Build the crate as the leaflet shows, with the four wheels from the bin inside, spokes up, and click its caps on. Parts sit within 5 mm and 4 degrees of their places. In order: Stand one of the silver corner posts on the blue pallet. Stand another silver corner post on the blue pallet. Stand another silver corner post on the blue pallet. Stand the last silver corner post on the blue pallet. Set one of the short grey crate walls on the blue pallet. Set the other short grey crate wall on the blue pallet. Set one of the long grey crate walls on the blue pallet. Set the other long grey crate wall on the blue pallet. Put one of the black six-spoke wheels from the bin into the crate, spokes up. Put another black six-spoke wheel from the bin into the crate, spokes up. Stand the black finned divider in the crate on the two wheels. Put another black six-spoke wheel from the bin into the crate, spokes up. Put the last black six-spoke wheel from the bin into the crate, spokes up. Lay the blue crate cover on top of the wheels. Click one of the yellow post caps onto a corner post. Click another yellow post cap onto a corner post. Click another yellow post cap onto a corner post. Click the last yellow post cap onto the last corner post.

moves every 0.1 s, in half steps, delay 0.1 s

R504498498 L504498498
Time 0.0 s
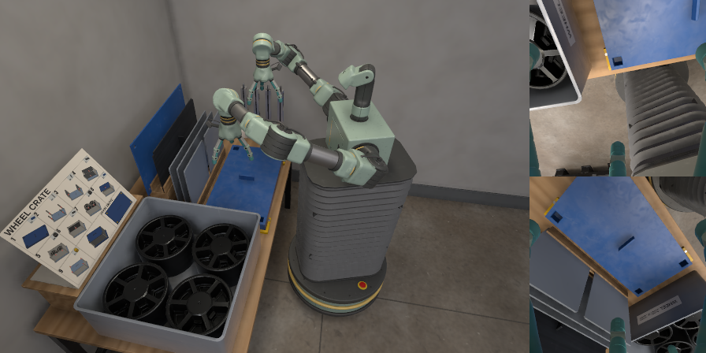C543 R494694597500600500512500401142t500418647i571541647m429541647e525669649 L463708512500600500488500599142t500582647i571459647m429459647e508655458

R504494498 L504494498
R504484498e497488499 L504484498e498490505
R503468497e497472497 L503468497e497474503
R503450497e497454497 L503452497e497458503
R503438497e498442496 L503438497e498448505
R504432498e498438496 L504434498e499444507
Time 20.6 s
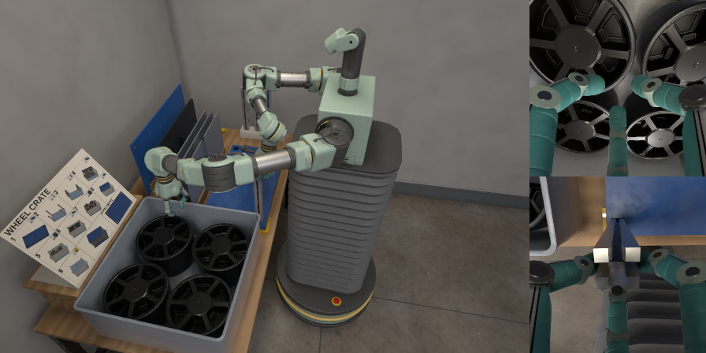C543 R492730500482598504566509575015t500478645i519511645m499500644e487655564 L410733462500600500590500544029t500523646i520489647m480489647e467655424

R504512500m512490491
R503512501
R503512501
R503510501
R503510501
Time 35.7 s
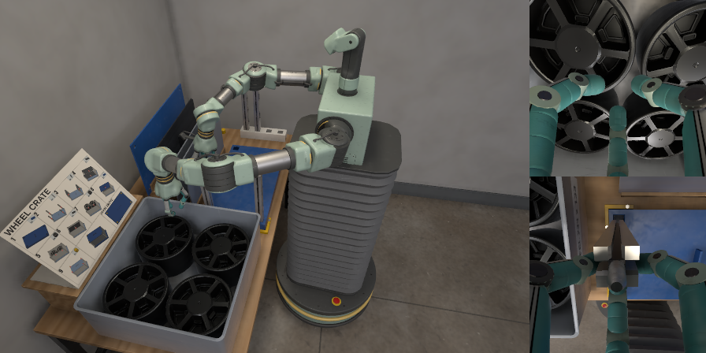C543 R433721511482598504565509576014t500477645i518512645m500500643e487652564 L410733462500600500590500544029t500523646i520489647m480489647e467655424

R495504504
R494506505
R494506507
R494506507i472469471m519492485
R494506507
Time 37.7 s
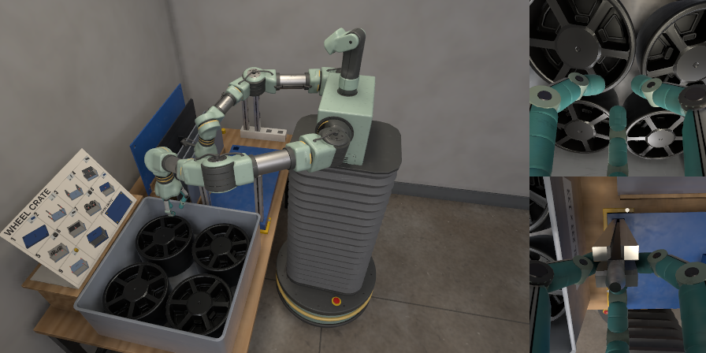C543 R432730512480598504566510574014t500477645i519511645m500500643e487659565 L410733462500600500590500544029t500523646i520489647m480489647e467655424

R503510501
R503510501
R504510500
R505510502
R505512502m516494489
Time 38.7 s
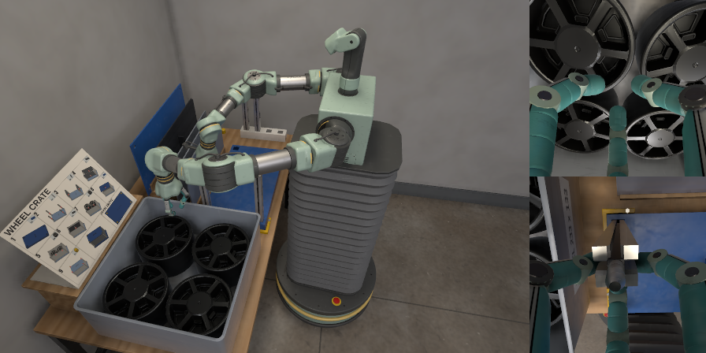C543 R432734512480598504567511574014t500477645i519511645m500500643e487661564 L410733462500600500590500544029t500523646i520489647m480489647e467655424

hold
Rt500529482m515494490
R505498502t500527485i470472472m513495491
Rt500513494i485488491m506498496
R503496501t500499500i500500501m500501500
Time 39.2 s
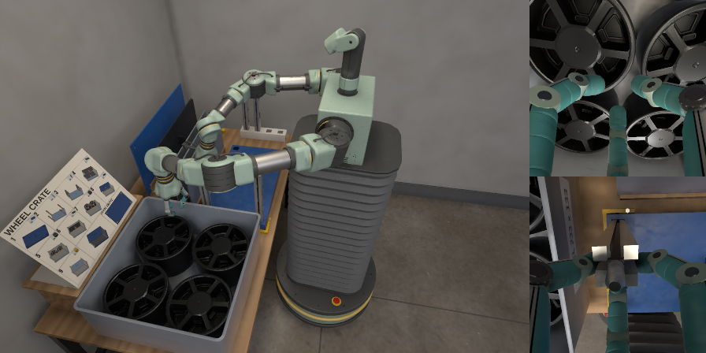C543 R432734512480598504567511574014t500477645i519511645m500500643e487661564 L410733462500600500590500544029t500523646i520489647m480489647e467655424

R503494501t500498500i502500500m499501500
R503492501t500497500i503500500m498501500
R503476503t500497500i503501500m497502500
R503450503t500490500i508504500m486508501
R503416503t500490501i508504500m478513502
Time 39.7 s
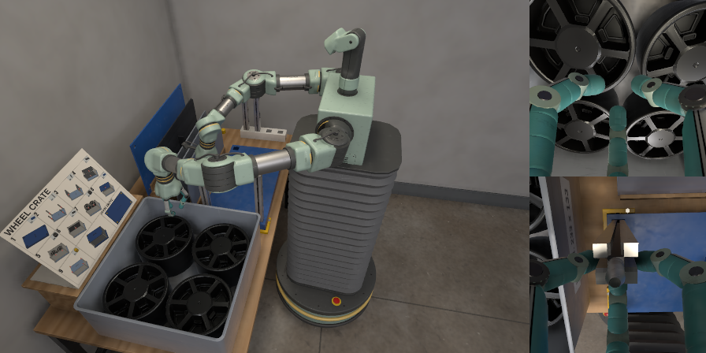C543 R432732512480598504566511574023t500472645i522513646m497502644e487659565 L410733462500600500590500544029t500523646i520489647m480489647e467655424

R505388502t500495501i507503500m479512502
R509378516t500501501i502501501m485508502
R515380535t500504501i499499501
R525410570
R534446601
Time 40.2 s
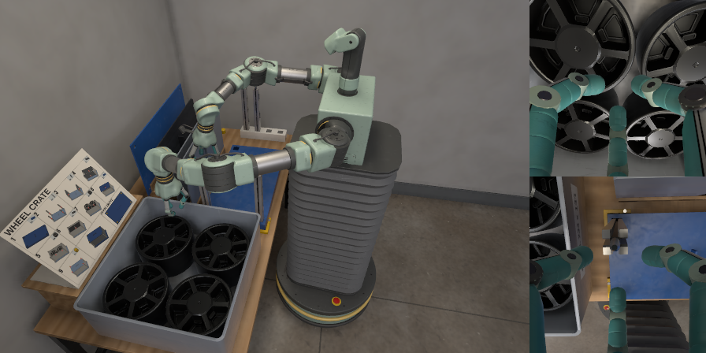C543 R433713514480598504566511574049t500466646i529517646m474515646e488647567 L410733462500600500590500544029t500523646i520489647m480489647e467655424

R541480626501500497500i499500500m499501500
R543494636
R544500638
R545500635499500498500
R547500635
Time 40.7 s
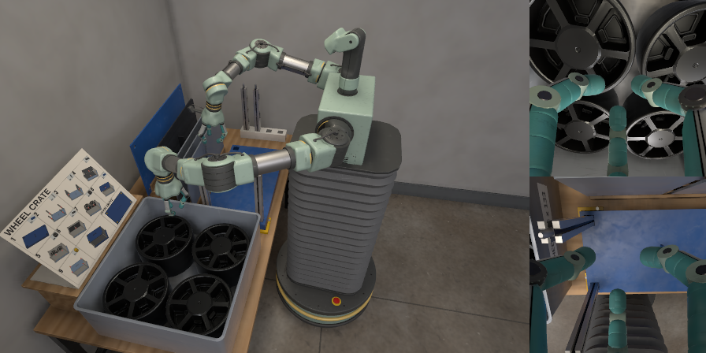C543 R440707541480598504566510574048t500468647i528516647m472516646e495640597 L410733462500600500590500544029t500523646i520489647m480489647e467655424

R545500635e554508616
R545500635501500497500e560510609
R543500636
R545500635501498497500
R545500635
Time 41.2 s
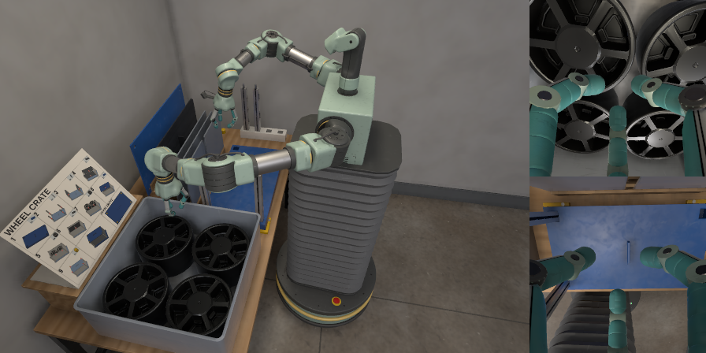C543 R449707569481598504566510574048t500468647i528516647m472516646e509640621 L410733462500600500590500544029t500523646i520489647m480489647e467655424

R545500635
R543498636499500498500
R543498636
R545500635
R544500634501500497500
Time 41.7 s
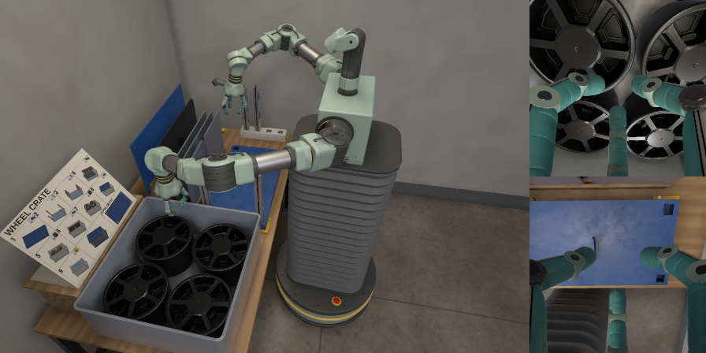C543 R458707597482598503566510575048t500468647i528516647m472516646e527642639 L410733462500600500590500544029t500523646i520489647m480489647e467655424

R544500634
R542498634
R544500634
R544500634
R544500634499498498500
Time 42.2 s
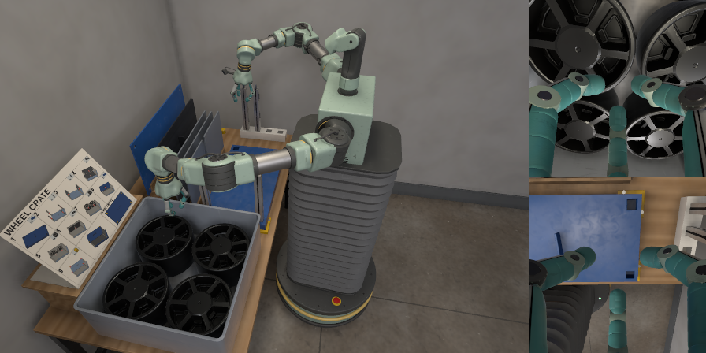C543 R466708625483598503566509575048t500468647i528516647m472516646e545645649 L410733462500600500590500544029t500523646i520489647m480489647e467655424

R542500634
R542500634
R544498634502500499500
R544498634
R543498630502500499500
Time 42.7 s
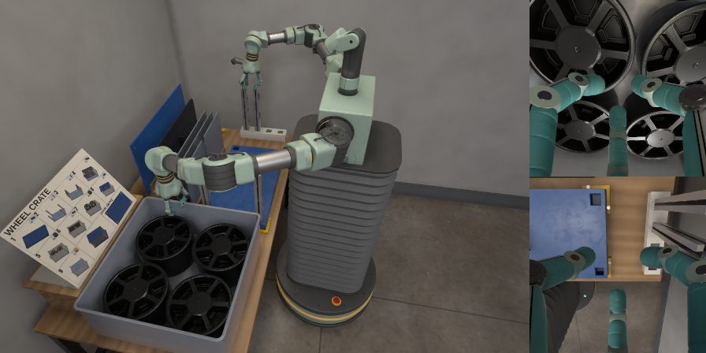C543 R475708653484599503565509575048t500468647i528516647m472516646e557648653 L410733462500600500590500544029t500523646i520489647m480489647e467655424

R540498624
R536498605
R530498583502500499500
R518498551
R511498526
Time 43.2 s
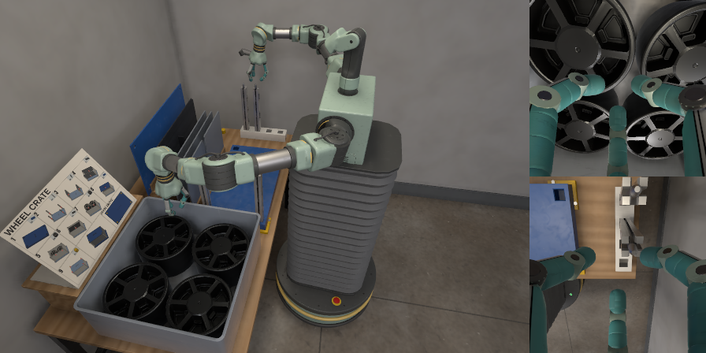C543 R482709676484599503565509575048t500468647i528516647m472516646e560650654 L410733463500600500590500544029t500523646i520489647m480489647e467655424

hold
R502496499
hold
hold
R501516497
R501538497
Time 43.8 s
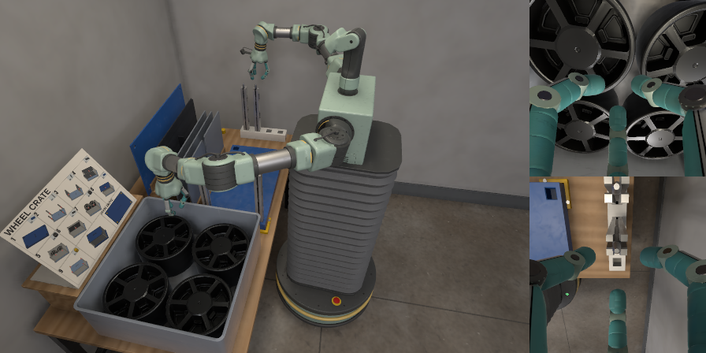C543 R483709678484599503565508575048t500468647i528516647m472516646e560650654 L410733462500600500590500544029t500523646i520489647m480489647e467655424

R500568496499500498500e484518498
R500584496e482526499
R500592496
R501590497
R501574497
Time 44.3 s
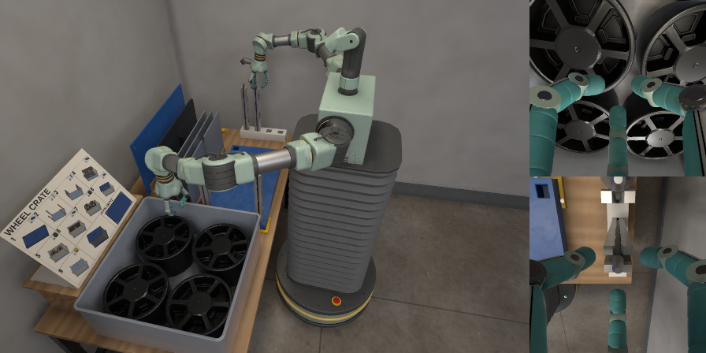C543 R482726678485599503565508575048t500468647i528516647m472516646e558655655 L410733462500600500590500544029t500523646i520489647m480489647e467655424

R503556497
R503532497
hold
R501500497
hold
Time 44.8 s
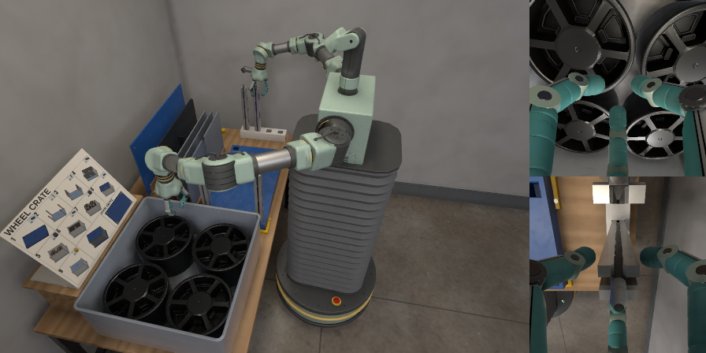C543 R482734678485599503565508575048t500468647i528516647m472516646e557659655 L410733462500600500590500544029t500523646i520489647m480489647e467655424

hold
Rt500506500i496497500m504498500
hold
Rt500506500i496497500m504498500
Rt500506500i495498500m504498500
Rt500506500i495498500m504498500
Rt500501500i499500500m504497500
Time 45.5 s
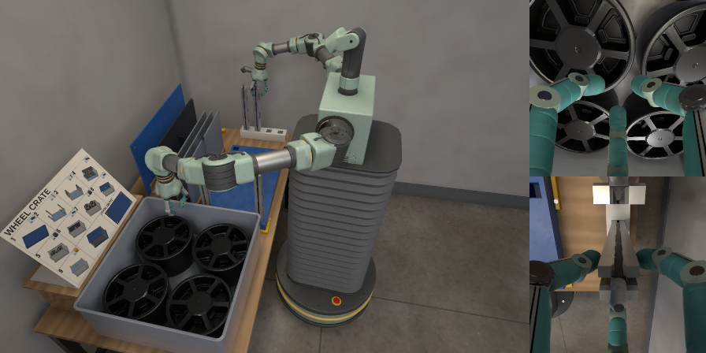C543 R482734678485599503565508575036t500476647i523513647m477513646e557659655 L410733462500600500590500544029t500523646i520489647m480489647e467655424

Rm504497500
Rm504497500
Rm504498500
Rm504498500
Rm504498500
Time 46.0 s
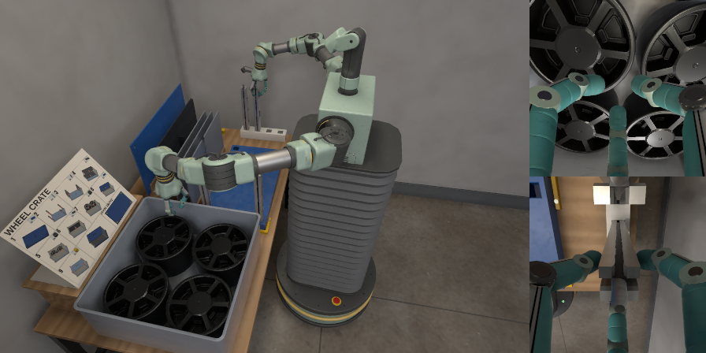C543 R482734678485599503565508575031t500476647i523514647m483510647e557659655 L410733462500600500590500544029t500523646i520489647m480489647e467655424

Rm504498500
Rm504497500
Rt500506498i494496498m505497498
Rt500515494i483489492m515491491
Rt500522489i474484484m523487483
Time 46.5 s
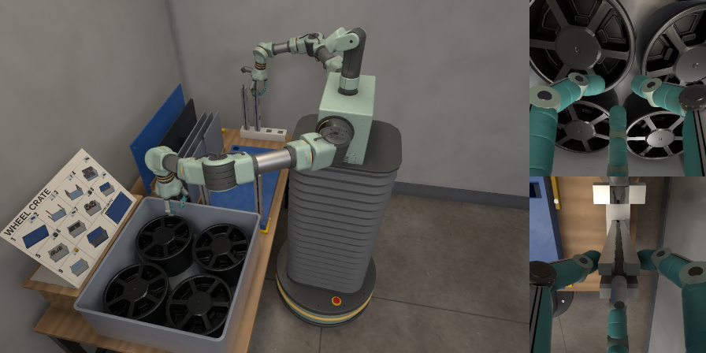C543 R482734678485599503565508575026t500477647i522513647m488507647e557659655 L410733462500600500590500544029t500523646i520489647m480489647e467655424

R501484497t500523488i473483483m524486482
R501460497
R501426497t500523488i476481483
R503394497t500525486i473479480m523486482
R509376485t500528483i470477476m526485478
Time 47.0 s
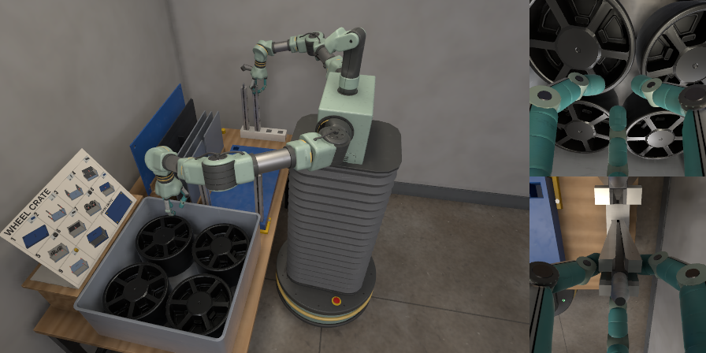C543 R482728678485599503565508575019t500480646i518513645m492505643e558655655 L410733463500600500590500544029t500523646i520489647m480489647e467655424

R517376470503500501500t500529482i469476474m527484476
R534400443
R550440416t500528483m526484477
R565474394
R571492385498500501500i469475474
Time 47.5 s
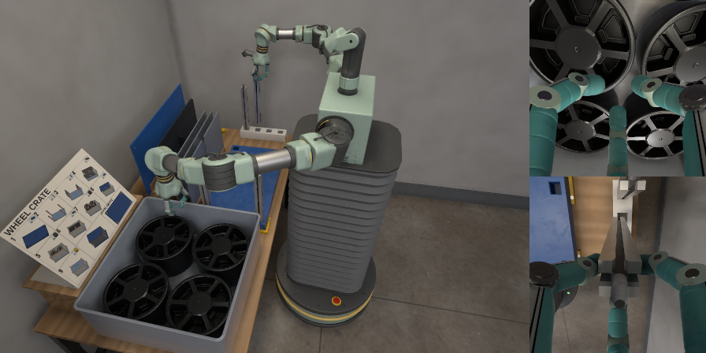C543 R488708669484599504565507575018t500480645i517513645m492505643e569650656 L410733462500600500590500544029t500523646i520489647m480489647e467655424

R572496382499500503500
R571498380
R571498380i470474475
R573500380
R573500380498500501500
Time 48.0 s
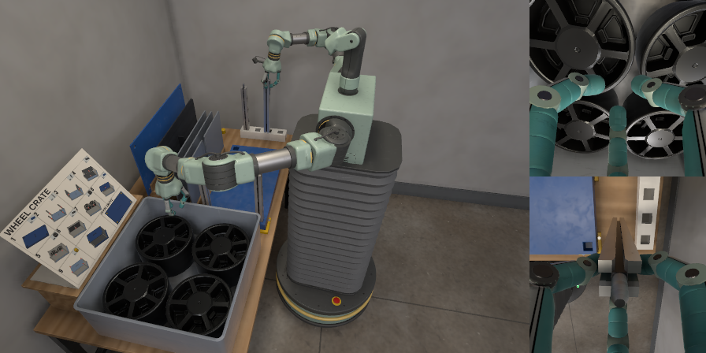C543 R502708645483598504565508575018t500480645i518513645m493505643e582655657 L410733462500600500590500544029t500523646i520489647m480489647e467655424

R571500380
R567514391i470474474m525485478
R558540409
R541558436500500500500
R523562463
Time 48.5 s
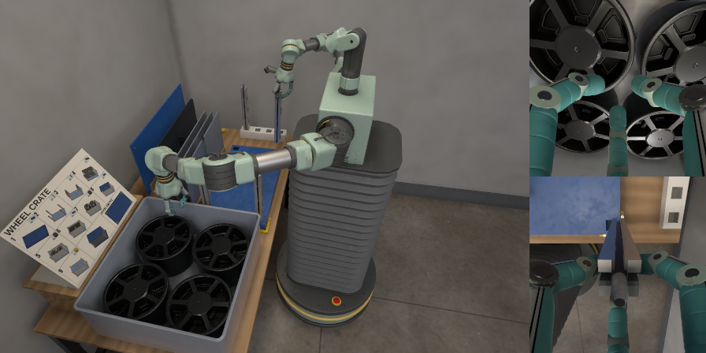C543 R516713623482598504565508575018t500480645i518512645m493505643e586658657 L410733462500600500590500544029t500523646i520489647m480489647e467655424

R510548483t500529482i470473474m524485479
R504526494
hold
hold
Ri471472473m524485480
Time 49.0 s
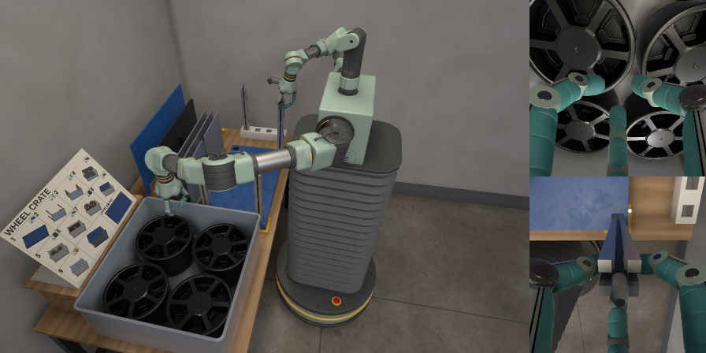C543 R517721620483598504565508575018t500480645i518512645m493505643e586659657 L410733463500600500590500544029t500523646i520489647m480489647e467655424

hold
R501496497
R497500499m523486481
R496504500
R494506501
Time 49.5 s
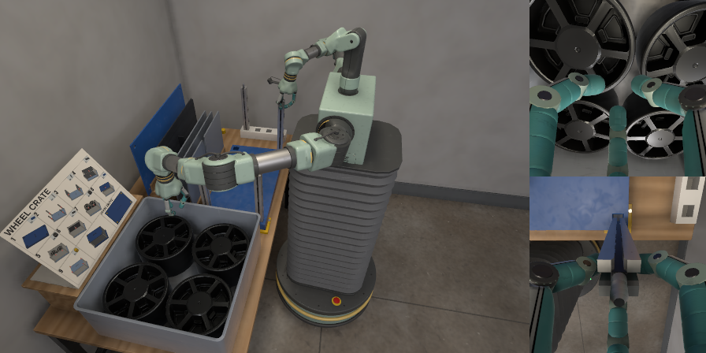C543 R517721620483598504565508575018t500480645i518512645m493505643e585659657 L410733462500600500590500544029t500523646i520489647m480489647e467655424

R493506499
R491506500i471472473m522486482
R493508499e487492501
R497508499e492494501
R501508497e495498502
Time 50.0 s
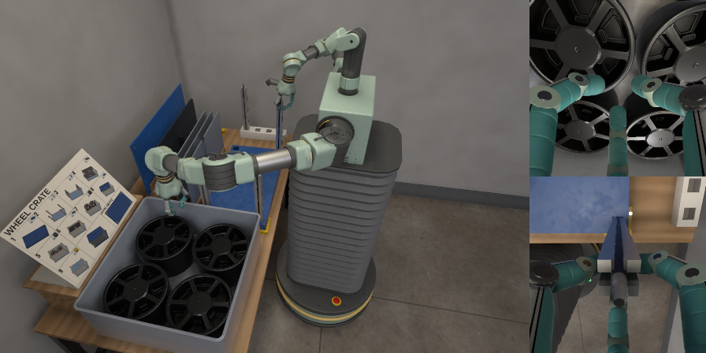C543 R515724620483598504565508575018t500480645i518512645m493505643e584659657 L410733462500600500590500544029t500523646i520489647m480489647e467655424

R502510499i471471473m521487483e494502501
R502510499e494502501
R500510500e491498500
R497510499500498500500e489494500
R496510500m520487484e490496502
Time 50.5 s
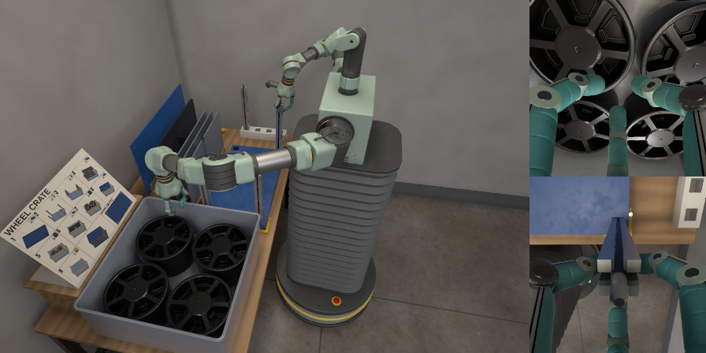C543 R515726620483598504565508575018t500480645i518512645m493505643e583659657 L410733462500600500590500544029t500523646i520489647m480489647e467655424

R498510501499498498500
R498510501
R498510501499498498500
R498510501i472470472m520487485
R500510500
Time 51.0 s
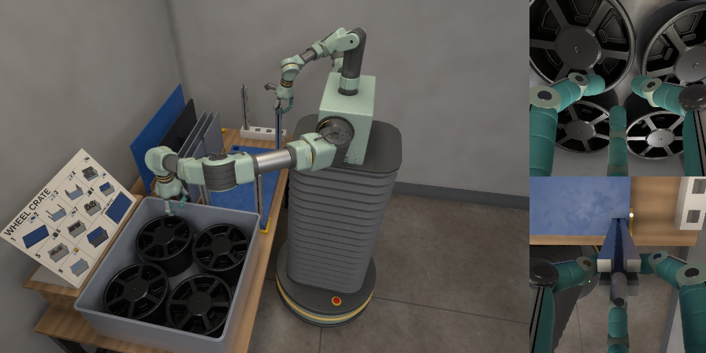C543 R514729621484599503564508576018t500480645i518512645m493505643e581659657 L410733462500600500590500544029t500523646i520489647m480489647e467655424

R502510499t501530481m519488486
R501510497
R501510497
R502510499
R502510499
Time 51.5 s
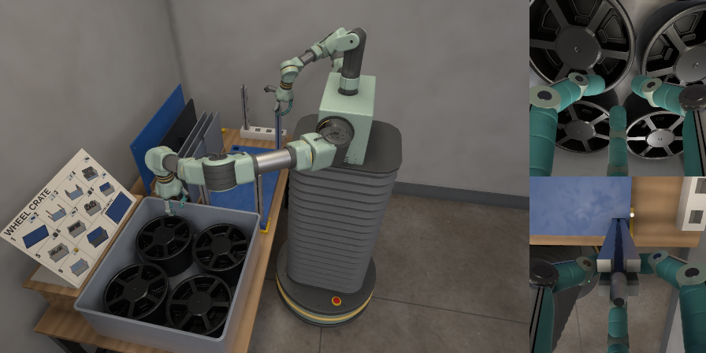C543 R514733621484599503564508576018t500480645i518512645m493505643e580660657 L410733462500600500590500544029t500523646i520489647m480489647e467655424

R502510499t501530481i472469472m518488487
R504512498
R502496499
hold
Rt501530481m517489488
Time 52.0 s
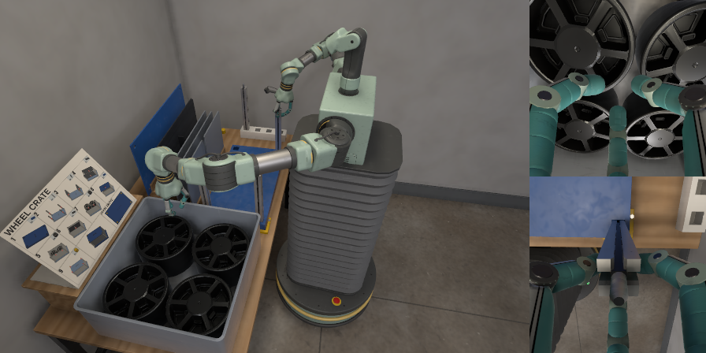C543 R514733620484599503564508576018t500480645i518512645m493505644e580660657 L410733462500600500590500544029t500523646i520489647m480489647e467655424

hold
R504496498
hold
Rt500519490i479480484m510493494
Rt500503498i496496498m502499499
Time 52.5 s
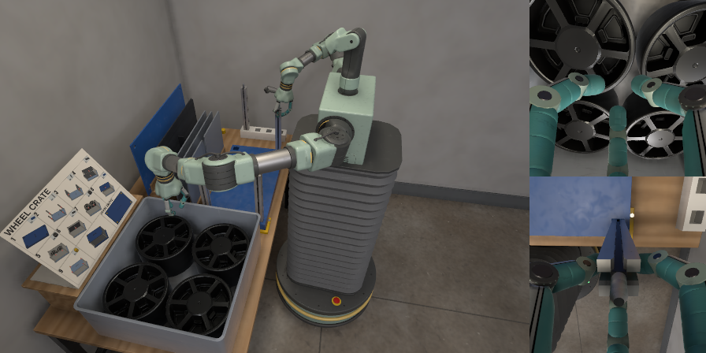C543 R514733621484599503564508576018t500480645i518512645m493505644e581660657 L410733462500600500590500544029t500523646i520489647m480489647e467655424

R502494499t500499500i501500500m499501500
R502494499t500498500i502501500m498502500
R502484499t500498500i502501500m497502500
R501462497t500495500i505502500m492505501
R501434497t500490500i510504500m484509502
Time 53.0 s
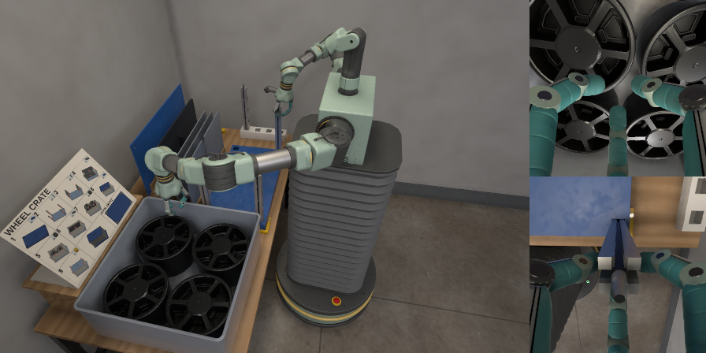C543 R514732621484599503564508576026t500476646i521514646m490506644e581659657 L410733462500600500590500544029t500523646i520489647m480489647e467655424

R503404497t500492501i509504501m485508502
R500386504t500496501i505502501
R487380519i499499501m494503501
R469398542t500501500
R445434568
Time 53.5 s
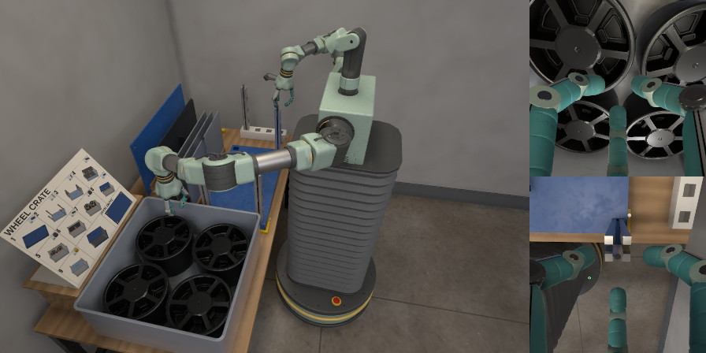C543 R512712623484599503564508576049t500468647i529517647m474515646e582655657 L410733462500600500590500544029t500523646i520489647m480489647e467655424

R430470588
R420492601e455478498
R418500605e446476496
R417500607
R416500606501502502500
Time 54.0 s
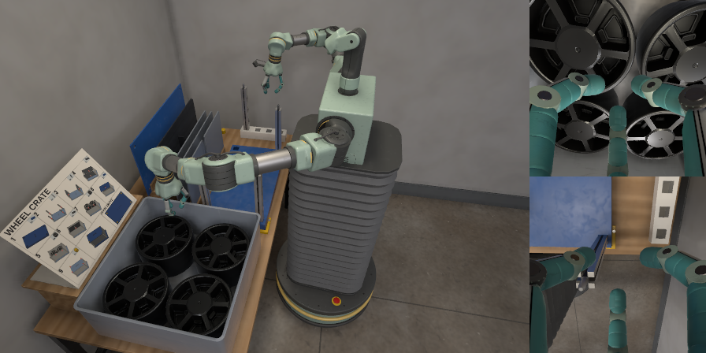C543 R497707641485599502564508576048t500468647i527516647m473516647e574651656 L410733463500600500590500544029t500523646i520489647m480489647e467655424

R418502605
R416502606
R416502606
R418500605
R421500599
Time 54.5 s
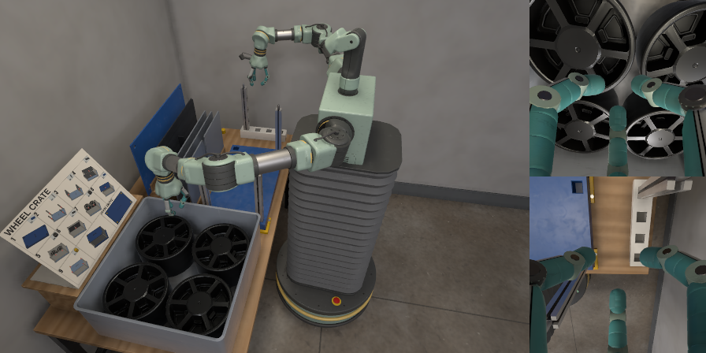C543 R479708664484599502565509576048t500468647i527516647m473516647e557648653 L410733462500600500590500544029t500523646i520489647m480489647e467655424

R428500589
R442500572
R460498548
R479498527
R493496510
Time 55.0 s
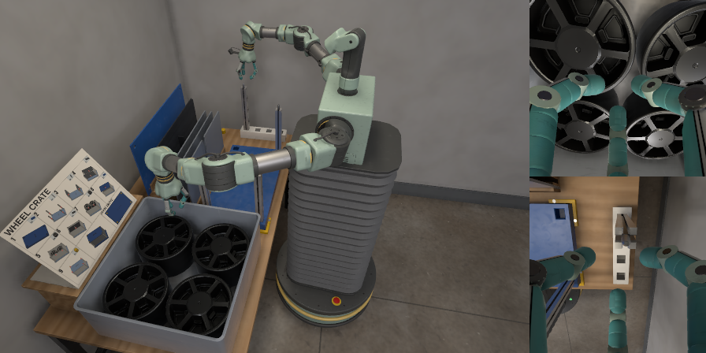C543 R466708680484599502565509576048t500468647i527516647m473516647e539649647 L410733462500600500590500544029t500523646i520489647m480489647e467655424

hold
hold
hold
hold
hold
R503498497
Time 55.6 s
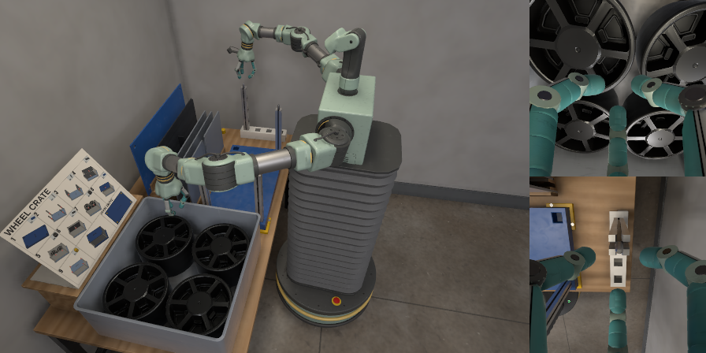C543 R465708681484599502565509576048t500468647i527516647m473516647e538649647 L410733462500600500590500544029t500523646i520489647m480489647e467655424

R504498498
hold
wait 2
R503516497502502499500
R503538497
R503568497
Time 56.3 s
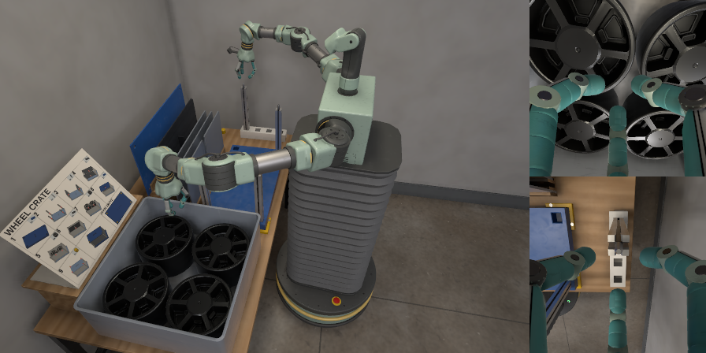C543 R465710681484599503565508576048t500468647i527516647m473516647e538650647 L410733462500600500590500544029t500523646i520489647m480489647e467655424

R503586497
R504596498
R504592498500500500500
R504576498
R503556497
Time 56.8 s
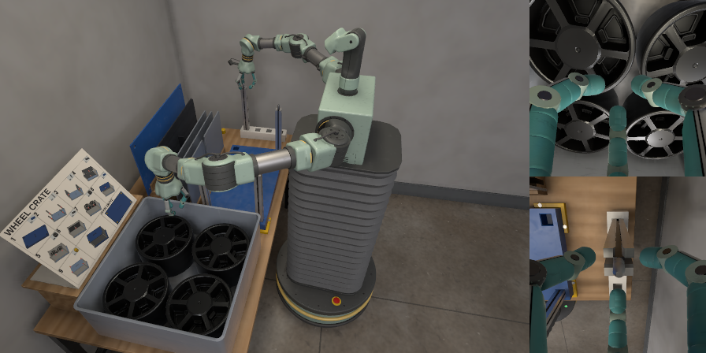C543 R466726681485599503565508575048t500468647i527516647m473516647e538658648 L410733462500600500590500544029t500523646i520489647m480489647e467655424

R503532497500502500500
hold
hold
hold
hold
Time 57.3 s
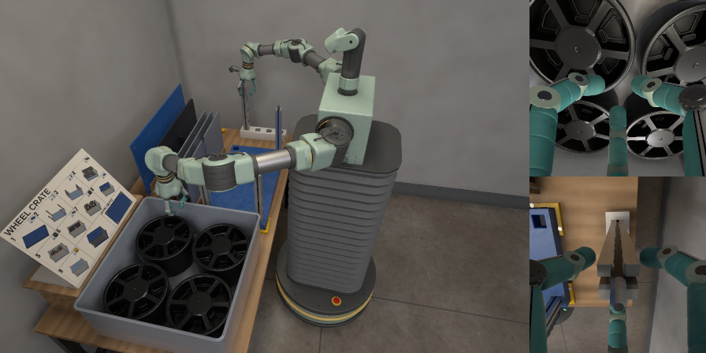C543 R466734681485599503566508575048t500468647i527516647m473516647e537662647 L410733462500600500590500544029t500523646i520489647m480489647e467655424

hold
Rt500504500i496497500m504498500
Rt500505500
Rt500505500i495497500m504497500
Rt500505500i495497500m504497500
Rt500505500i495497500m504497500
Rt500505500i498499500m504498500
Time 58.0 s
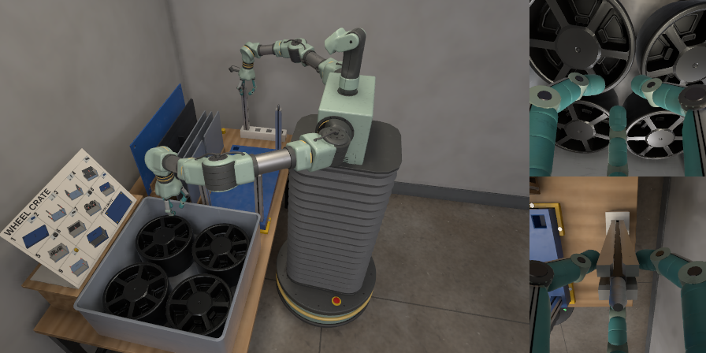C543 R465734681485599503566508575034t500475647i522513647m478512647e537662647 L410733462500600500590500544029t500523646i520489647m480489647e467655424

Rt500500499i500500499m505498500
Rt500499499m504498500
Rm504497500
Rm504497500
Rm505497500
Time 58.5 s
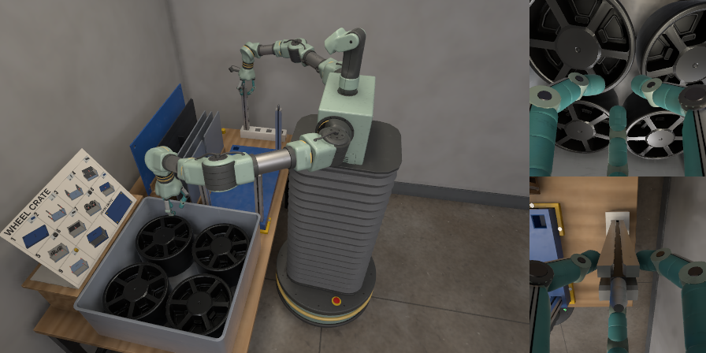C543 R465734681485599503566508575031t500474646i522513647m484509647e537662647 L410733462500600500590500544029t500523646i520489647m480489647e467655424

Rm505498500
Rm505498500
Rm502499499
Rt500511496i485491493m514492491
Rt500520491i475485486m523487483
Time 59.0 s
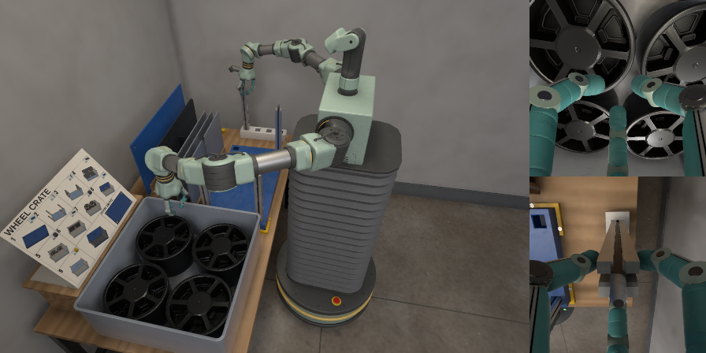C543 R466734681485599503566508575024t500476646i520512646m490506645e537662647 L410733462500600500590500544029t500523646i520489647m480489647e467655424

R503492497t500522490i474484484m523486482
R501468497i476485485m520489485
R501440497
R501402497500498500500t500522488i474482482m523487482
R502376490t500525486i471480478m526485478
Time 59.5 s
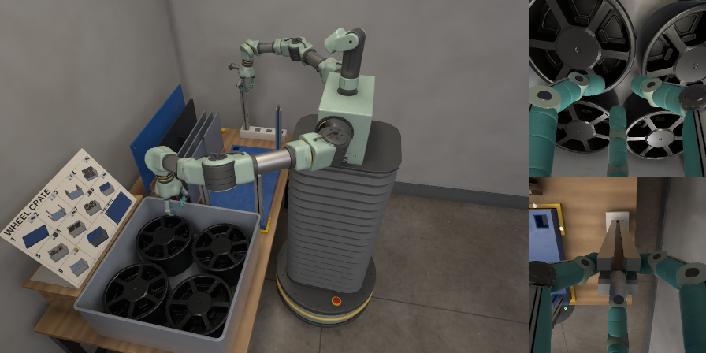C543 R465727682485599503566508575019t500478645i518512645m493504644e537659647 L410733463500600500590500544029t500523646i520489647m480489647e467655424

R499372468t500527484i468479475m528484475
R493388440
R488428405501500502500
R484462380i468478474e509468500
R480488362
